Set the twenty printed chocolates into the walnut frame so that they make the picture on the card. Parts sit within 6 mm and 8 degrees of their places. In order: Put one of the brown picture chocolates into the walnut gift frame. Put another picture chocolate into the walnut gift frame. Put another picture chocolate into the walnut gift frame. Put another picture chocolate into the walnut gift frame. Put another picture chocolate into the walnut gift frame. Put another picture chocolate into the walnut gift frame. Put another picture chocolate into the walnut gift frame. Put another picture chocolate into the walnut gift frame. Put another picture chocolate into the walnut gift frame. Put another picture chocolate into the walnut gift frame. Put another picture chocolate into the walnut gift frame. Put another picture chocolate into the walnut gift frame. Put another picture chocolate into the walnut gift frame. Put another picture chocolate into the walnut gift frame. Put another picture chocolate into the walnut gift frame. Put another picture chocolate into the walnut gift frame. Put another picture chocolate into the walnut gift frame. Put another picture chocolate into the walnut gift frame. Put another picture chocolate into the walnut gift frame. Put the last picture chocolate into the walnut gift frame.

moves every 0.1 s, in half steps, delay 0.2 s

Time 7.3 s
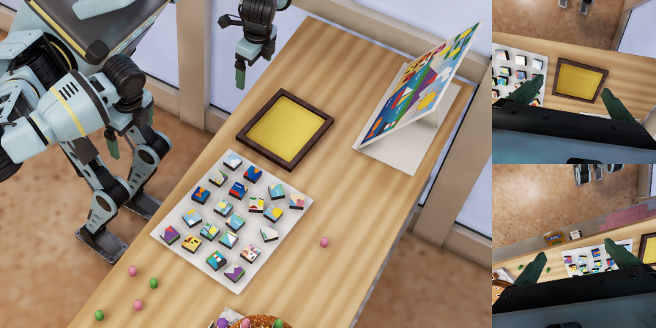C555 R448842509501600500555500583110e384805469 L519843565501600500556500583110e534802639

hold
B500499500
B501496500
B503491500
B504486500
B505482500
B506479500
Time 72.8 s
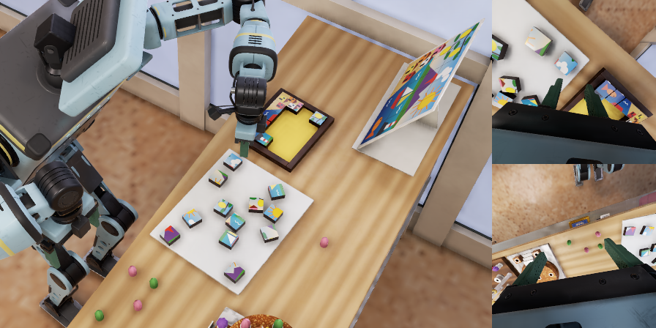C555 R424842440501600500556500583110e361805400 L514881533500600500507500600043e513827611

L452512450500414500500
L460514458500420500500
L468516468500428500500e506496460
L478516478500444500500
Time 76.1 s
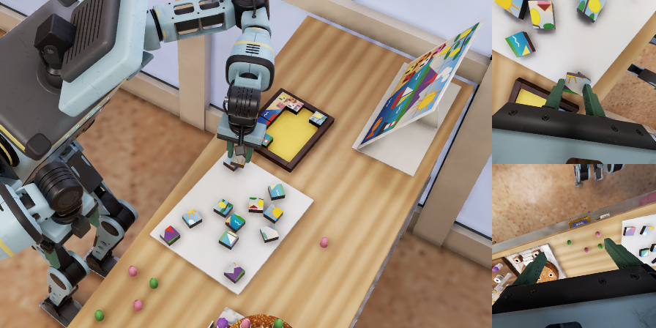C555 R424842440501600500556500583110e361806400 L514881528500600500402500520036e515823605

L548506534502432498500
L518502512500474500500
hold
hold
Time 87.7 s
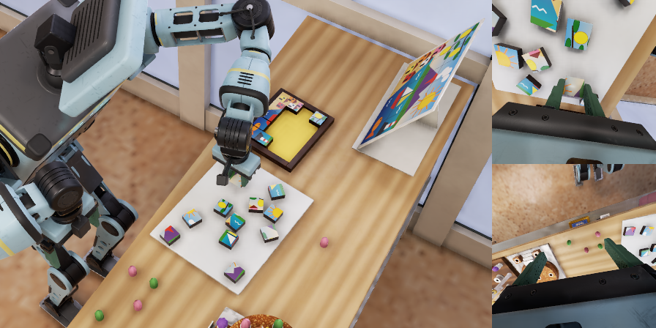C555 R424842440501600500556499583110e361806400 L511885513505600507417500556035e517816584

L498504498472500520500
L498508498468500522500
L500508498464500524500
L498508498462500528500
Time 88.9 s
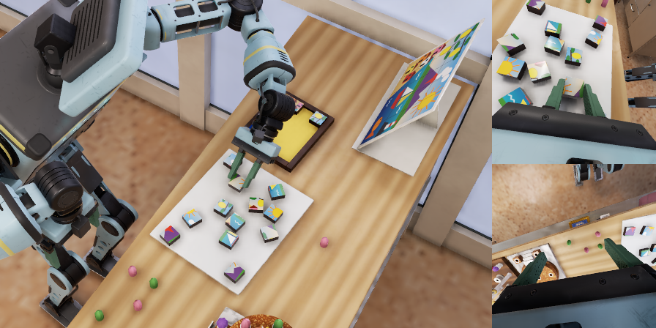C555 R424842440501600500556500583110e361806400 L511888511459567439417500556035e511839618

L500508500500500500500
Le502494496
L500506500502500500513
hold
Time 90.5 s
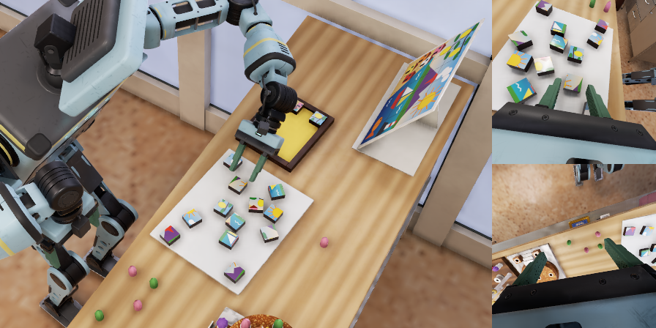C555 R424842440501600500556500583110e361805400 L513885515463569438413498549048e509836621

L498496496526460494500
L498496498526460494500
L498496498526460494500e512468472
L498496498524460496500
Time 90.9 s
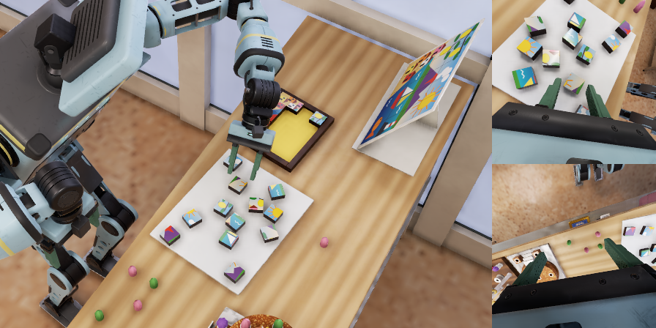C555 R424842440501600500556500583110e361805400 L513884514483580443403496523048e509831621

L498494500522464496500
L498494500520468496500
L498496500518472496495
L498500500514474500500
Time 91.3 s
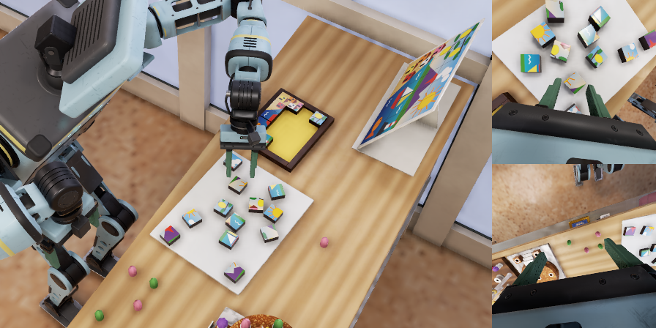C555 R424842440501600500556500583110e361806400 L512883514501590456400498494048e512825615

L498504498512474506500
L500506498514470510500
L500506498516466510500e508482460
L498506496516462510500
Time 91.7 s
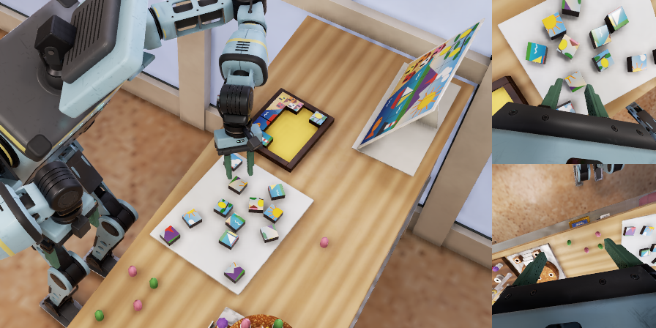C555 R424842440501600500556500583110e361806400 L512883513508594467404499473043e514822608

L498506496516460510500
L496508498518460510500
L498506496518460510500
L496506496518462510500
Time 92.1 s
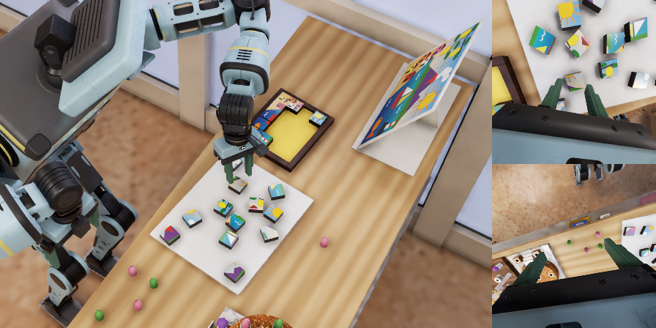C555 R424842440501600500556500583110e361806400 L512884513508598480415496447043e516819599

L496506496516464510500
L496504498514470510500
L498504498512476508500
L498502498506486504500
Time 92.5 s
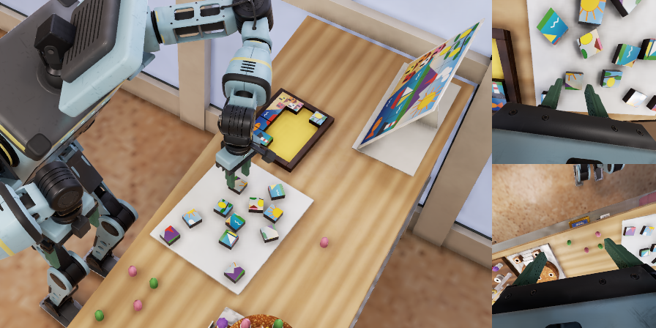C555 R424842440501600500556500583110e361806400 L511886512504600495435498424043e517818590

L500500500502494500500
L500500500
hold
hold
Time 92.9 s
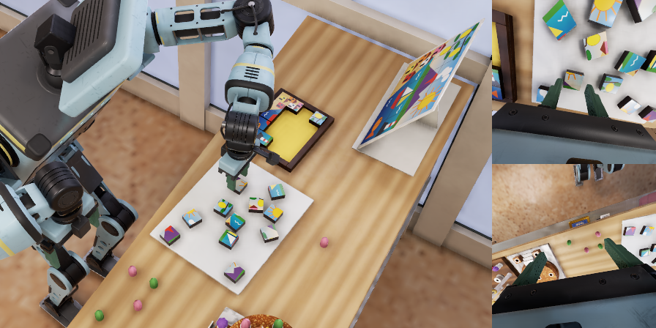C555 R424842440501600500556500583110e361806400 L511886512500600500444500417043e517818587

L502508502e500498502
L502516502
L502520502
L500522502
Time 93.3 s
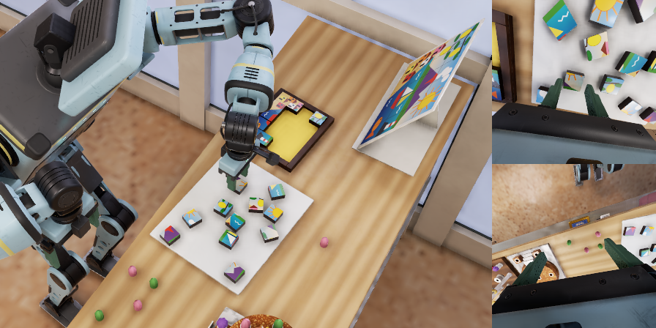C555 R424842440501600500556500583110e361805400 L511887512501600500444500417043e517818587

L500512500
L500506500500502500488
hold
hold
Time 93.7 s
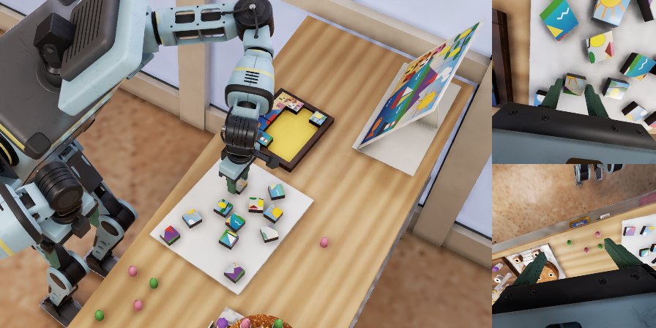C555 R424842440501600500556500583110e360805400 L511891512500600500444500417042e517820587

hold
L500500500
L500492500
L502478502
L512460514
L528450532
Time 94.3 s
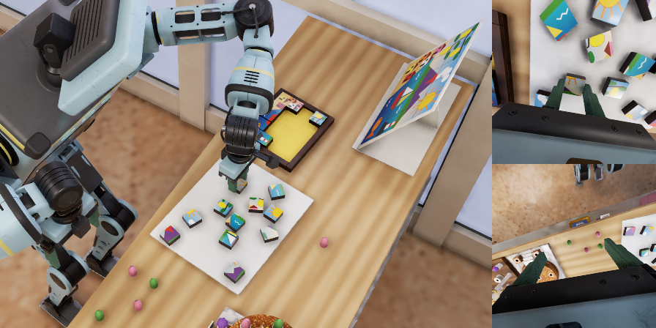C555 R424842440501600500556500583110e360805400 L511890512500600500443501418035e517820587

L550460560
L568480580e486498584
L572494586500502500500e484508580
L566502580e484516570
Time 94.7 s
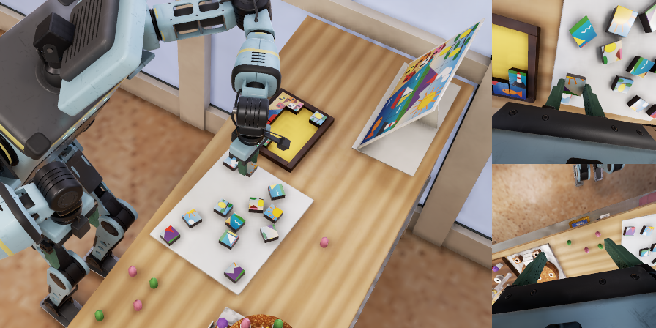C555 R424842440501600500556499583110e360805400 L519881522500600500443500418035e516817596

L556506568500502500500e484512558
L546512556
L534514538500502500500
L522516524
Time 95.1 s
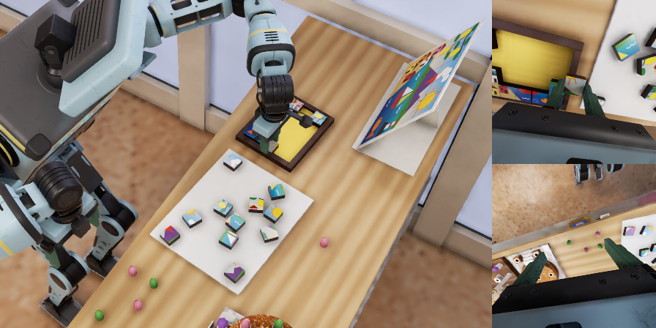C555 R424842440501600500556500583110e361806400 L532882538500600500442500418035e512820611

L512510514
L504504506
hold
hold
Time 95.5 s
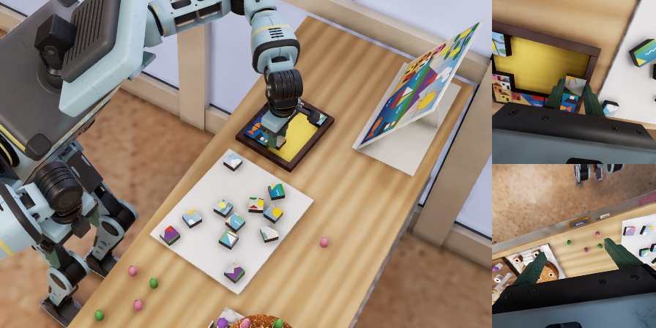C555 R424842440501600500556500583110e361806400 L536884543500600500442500419035e511822616

hold
L500500500
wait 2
L500506500
L500514500
L500520500
L498524500
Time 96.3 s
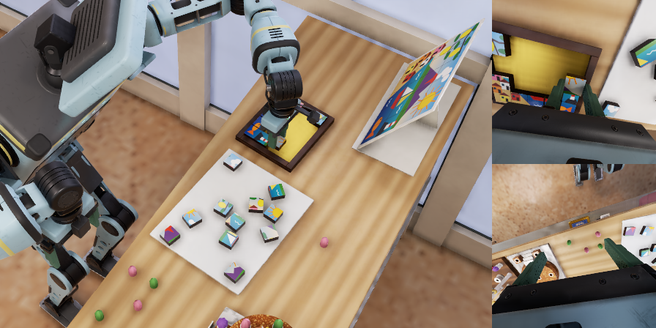C555 R424842440501600500556500583110e361806400 L536885543500600500442500419035e511822616

L496520500
L494514500
L494508500
L496504500500500500510
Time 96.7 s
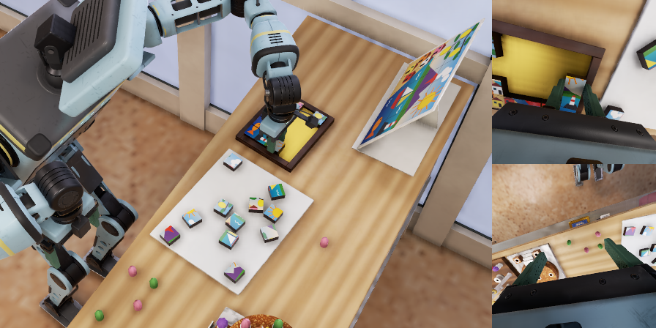C555 R424842440501600500556500583110e361806400 L536890543500600500442500419035e511824615

L498502500500500500508
hold
hold
L500498500
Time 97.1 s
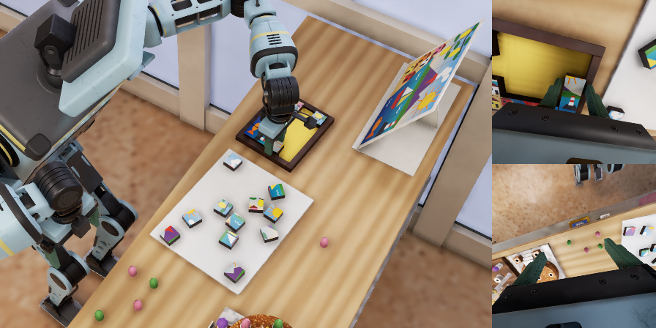C555 R424842440501600500556500583110e361806400 L535891543500600500442500419043e511824616

L500488500
L500476494
L492462470500498500500
L482456438500496500500e514470450
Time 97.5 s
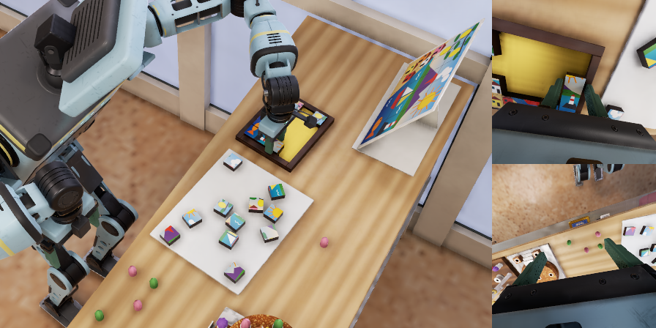C555 R424842440501600500556500583110e361806400 L535889543500600500442500419043e511824616

L472468406502486500500
L468484382502474500500
L463498378500462500500
L466504386500452500500e508486394
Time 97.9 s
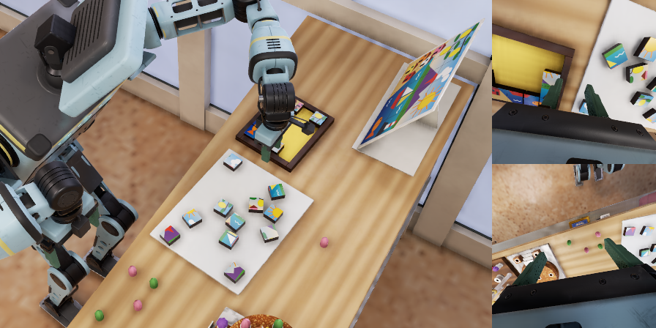C555 R424842440501600500556500583110e361806400 L531881528500600500448500415043e514819605

L472510404500452500500
L478516422500458500500
L484518446498468500500
L490520466498476500500
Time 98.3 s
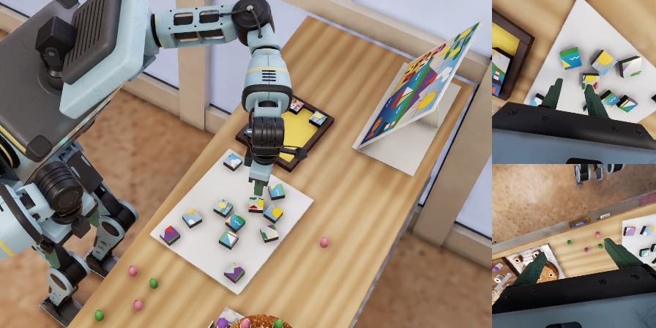C555 R424842440501600500556500583110e361806400 L525883504500600501479501402043e517816582

L496512482500486500500
L498506492500494500500
hold
L500502502
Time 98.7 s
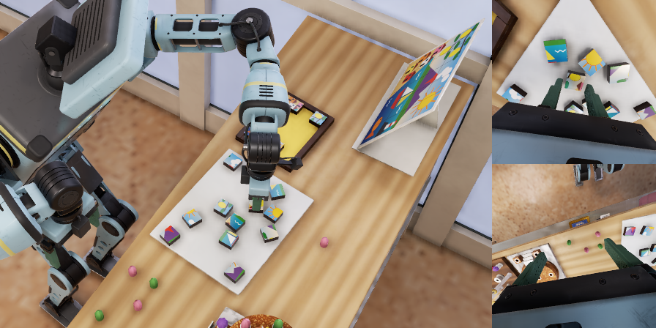C555 R424842440501600500556500583110e361806400 L523886497500600501495501400043e516818573

hold
hold
hold
L500508500
L500516500
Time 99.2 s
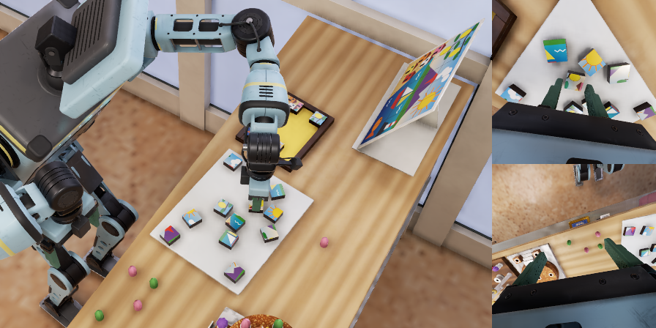C555 R424842440501600500556500583110e361806400 L523886498500600500495500400043e517818573

L500520500
L500516500
L500512500
L500506500500500500488
